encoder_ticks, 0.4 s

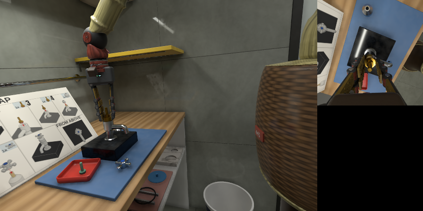R joints 6 40 27 71 0 42 67, 711 -75 978, 1 0 -100, -96 -30 -1, 28. Torso joints 378. Base. Camera 366 474 1131, 24 -95 -21, -97 -22 -9
2120,2500,2350,2853,2047,2528,2805,28,378,0,0,2048

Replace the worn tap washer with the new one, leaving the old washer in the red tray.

2120,2501,2350,2852,2049,2530,2931,16,378,0,0,2048
